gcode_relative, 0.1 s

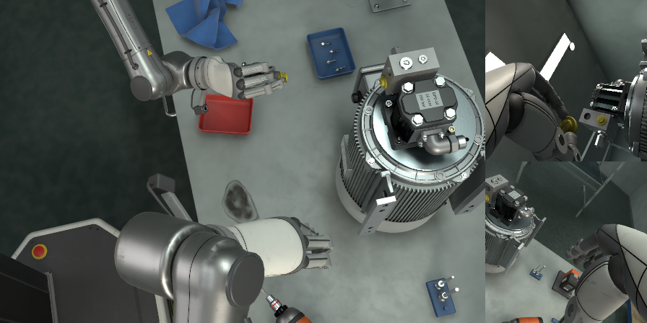R 556 -180 675, 0 0 -100, 100 0 0, 104, tips 9 -10 133, 25 112 135, 7 113 135, -11 113 131. L 672 191 400, 100 -3 -4, -1 67 -74, 11, tips 17 -31 122, 18 -68 123, 7 -48 72, -11 -45 64. Camera 519 -333 1492, 4 33 -94, 97 -22 -4

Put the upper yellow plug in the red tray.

T2 G91 G1 X-9.5 Y10.4 Z-15.2 A0.5 B3.7 C0.0 S0.0
